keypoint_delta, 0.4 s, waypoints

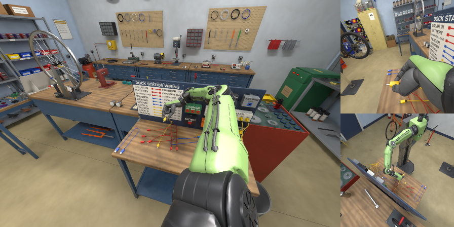R -29 441 571, -36 71 -61, -86 0 51, 1, tips 14 36 124, 16 59 125, 7 45 62, -10 44 56. Base. Head -60 36. Camera 713, 0 58 81, 100 0 0

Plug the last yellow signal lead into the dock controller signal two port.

R472447502493489493501489488t503519493i503481492m500500500r500500500 B500500500
